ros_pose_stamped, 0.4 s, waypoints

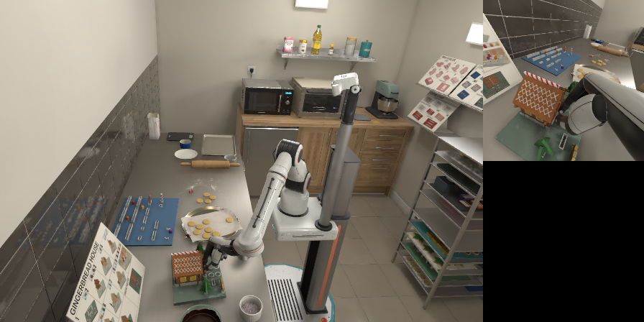R 538 395 77, 43 8 -90, 25 -97 3, 0, tips 22 52 176, 23 78 178, 9 64 90, -14 60 80, -31 60 72. Base. Camera 558 1387 1100, -12 -88 -46, -99 11 6
pose: {position: {x: 0.5379, y: 0.3953, z: 0.0772}, orientation: {x: -0.966, y: -0.124, z: -0.227, w: 0.014}}
gripper: {position: 0.0000}
thumb: {thumb_x: 0.0215, thumb_y: 0.0519, thumb_z: 0.1762}
index: {index_x: 0.0230, index_y: 0.0779, index_z: 0.1783}
middle: {middle_x: 0.0091, middle_y: 0.0637, middle_z: 0.0898}
ring: {ring_x: -0.0138, ring_y: 0.0603, ring_z: 0.0797}
little: {little_x: -0.0311, little_y: 0.0596, little_z: 0.0722}
base: {forward: 0.0000, left: 0.0000, turn_left: 0.000}

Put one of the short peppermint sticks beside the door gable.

pose: {position: {x: 0.5372, y: 0.3948, z: 0.0639}, orientation: {x: -0.966, y: -0.124, z: -0.226, w: 0.015}}
thumb: {thumb_x: 0.0223, thumb_y: 0.0606, thumb_z: 0.1739}
index: {index_x: 0.0245, index_y: 0.0682, index_z: 0.1751}
middle: {middle_x: 0.0090, middle_y: 0.0630, middle_z: 0.0901}
ring: {ring_x: -0.0144, ring_y: 0.0599, ring_z: 0.0798}
little: {little_x: -0.0304, little_y: 0.0593, little_z: 0.0724}
base: {forward: 0.0000, left: 0.0002, turn_left: 0.000}
